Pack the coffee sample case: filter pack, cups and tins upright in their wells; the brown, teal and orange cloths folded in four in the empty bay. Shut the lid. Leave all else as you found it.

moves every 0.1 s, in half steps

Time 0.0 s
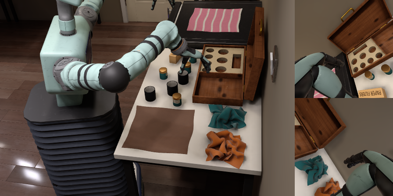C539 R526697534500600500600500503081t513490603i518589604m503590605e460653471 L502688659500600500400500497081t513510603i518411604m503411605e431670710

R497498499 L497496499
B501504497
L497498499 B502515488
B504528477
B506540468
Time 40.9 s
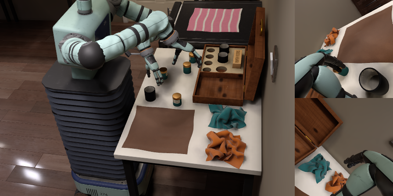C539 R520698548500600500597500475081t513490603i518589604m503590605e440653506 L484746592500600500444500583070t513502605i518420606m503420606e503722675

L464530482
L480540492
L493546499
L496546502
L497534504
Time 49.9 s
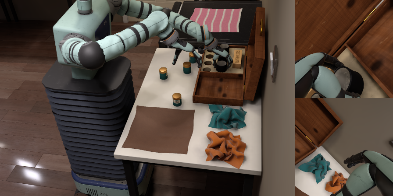C539 R520698548500600500597500475081t513490603i518589604m503590605e439653506 L569760627500600500403500523050t513494604i518432605m503431605e504718694

Lt500505500i500494500m500494500
Lt500503500
Lt500501500m500497500
Lt500499500
hold
Lt500499500
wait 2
L498486501
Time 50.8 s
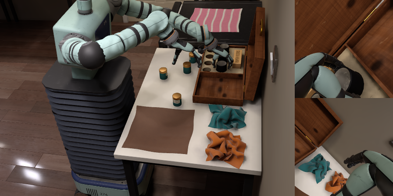C539 R520698548500600500597500475081t513490603i518589604m503590605e439653506 L569760627500600500403500523057t513496604i518426605m503426605e504718694

L498474501
L496462502
L496454505
L488450511
L477454521
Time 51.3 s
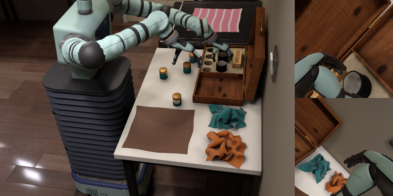C539 R520698548500600500597500475081t513490603i518589604m503590605e439653506 L568750628501600500403500523057t513496604i518426605m503426605e505714697

L460470541
L446488557
L438498563
L436500564i500499500m500499500
L438502563
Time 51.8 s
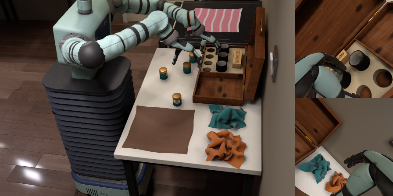C539 R520697548500600500597500475081t513490603i518589604m503590605e439653506 L554746643501600500403501523057t513496604i518426605m503426605e499714715

L437504561
L435506562
L439508561
L452520547
L467534533
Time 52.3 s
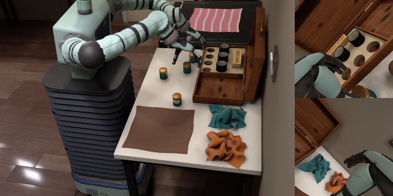C539 R520697548500600500597500475081t513490603i518589604m503590605e439653506 L539749658501600500403501523058t513496604i518426605m503425605e487712733

L481544516
L492544506
L496534502
L497522499
L498510501
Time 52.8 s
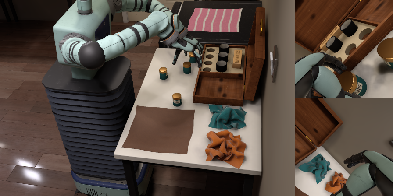C539 R520698548500600500597500475081t513490603i518589604m503590605e440653506 L537760661500600500403500523058t513496604i518426605m503425605e482716734

L498500501
hold
hold
Lt500494500i500506500m500505500
hold
Li500506500m500505500
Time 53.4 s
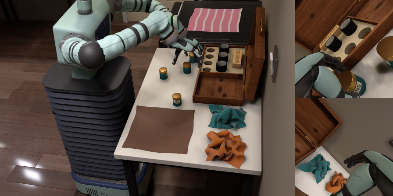C539 R520698548500600500597500475081t513490603i518589604m503590605e440653506 L537760661500600500403500523049t513491604i518431605m503430605e482717734

Lt500495500i500505500m500505500
Lt500495500i500505500m500505500
Li500505500m500505500
Lt500496500i500505500m500505500
Lt500496500i500505500m500505500
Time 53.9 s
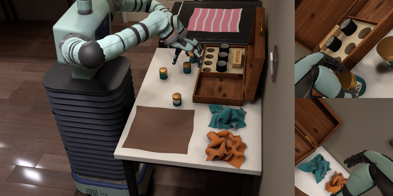C539 R520698548500600500597500475081t513490603i518589604m503590605e440653506 L537760661500600500403500523038t513487604i518437605m503436605e482717734

Lt500501500i500499500m500505500
Lt500496500i500502500m500501500
Lt501489498i500506499m500502499
Lt501482497i499510498m500504498
Li499510498
Lt501483497i499511498m500507499
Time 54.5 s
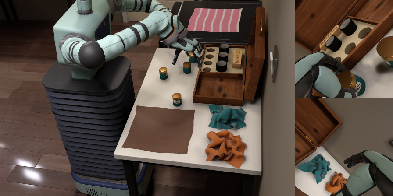C539 R520697548500600500597500475081t513490603i518589604m503590605e440653506 L537760661500600500403500523034t513485604i517438605m503438605e482717734

Lm500507499
Li500511498
Lm501506498
L498490501
L498480501
L498466501
L500452500
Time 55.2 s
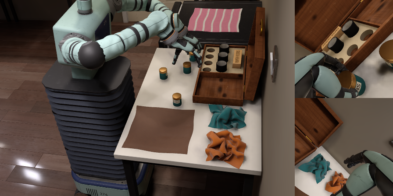C539 R520698548500600500597500475081t513490603i518589604m503590605e440653506 L537756661500600500403500523034t513485605i518439605m503438605e483714735

L509446504
L525448514
L544462525
L559482533
L568492537
